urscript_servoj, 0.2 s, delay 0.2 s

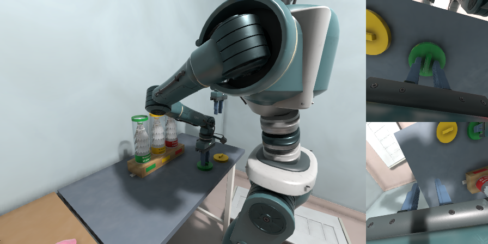R joints 68 78 -78 124 -99 84 -128, 352 -325 233, 1 1 -100, 11 99 1, 34. L joints 66 -6 -117 84 -114 66 -79, 294 -88 29, 1 1 -100, 0 100 1, 26. Torso joints 487. Base. Camera -77 565 461, 59 -76 -29, -79 -61 0
servoj([1.1829, 1.3583, -1.3647, 2.1640, -1.7353, 1.4614, -2.2268]) # right
rq_move(176) # right
servoj([1.1526, -0.1070, -2.0452, 1.4658, -1.9864, 1.1459, -1.3768]) # left
rq_move(196) # left
set_torso([0.487])
set_base([0.000, 0.000, 0.0000])

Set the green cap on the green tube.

servoj([1.1494, 1.3471, -1.3701, 2.1967, -1.7637, 1.4429, -1.9556]) # right
servoj([1.1426, -0.1105, -2.0517, 1.4493, -1.9923, 1.1355, -1.3823]) # left
rq_move(241) # left
